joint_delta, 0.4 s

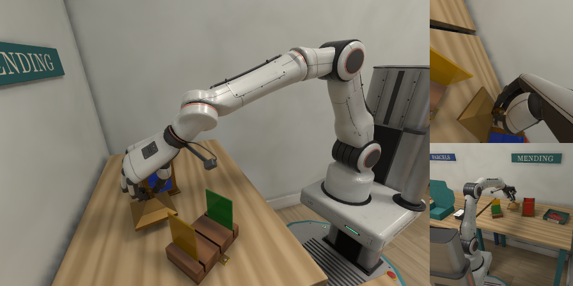R joints 9 22 86 -41 38 -8, 760 -189 123, 0 -47 -88, 100 0 0, 15, tips 22 48 177, 34 84 178, 9 84 178, -14 59 81, -31 58 74. Torso joints 347. Camera 804 326 473, -42 -81 -40, -88 48 -5

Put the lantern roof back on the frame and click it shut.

R500494474515535461486t502520494i498490497m500490496r500502499l500501498
